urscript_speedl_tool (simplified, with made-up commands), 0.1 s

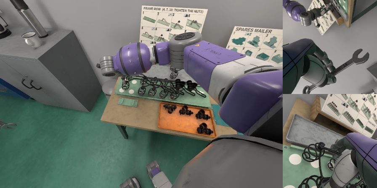R -74 462 443, 8 99 7, 55 -10 83, 83, tips 15 -3 125, 24 99 125, 6 90 126, -10 43 56. L -509 319 122, -50 0 87, -87 -1 -50, 7, tips 14 -37 125, 22 -59 126, 4 -60 126, -10 -41 66. Base. Head -30 55. Camera 559, 0 82 58, 100 0 0

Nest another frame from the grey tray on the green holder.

right: speedl(in_tool([-0.089, 0.042, 0.076, 0.00, 0.00, 0.00]), a=5)
right: rq_move(75)
right: set_thumb([0.000, 0.000, 0.000])
right: set_index([0.000, 0.000, 0.000])
right: set_middle([0.000, 0.000, 0.000])
right: set_ring([0.000, 0.000, 0.000])
left: speedl(in_tool([0.000, 0.000, 0.000, 0.00, 0.00, 0.00]), a=5)
left: rq_move(255)
left: set_thumb([0.000, 0.000, 0.000])
left: set_index([0.000, 0.000, 0.000])
left: set_middle([0.000, 0.000, 0.000])
left: set_ring([0.000, 0.000, 0.000])
set_base([0.000, 0.000, 0.00])
set_head([0.00, 0.00])
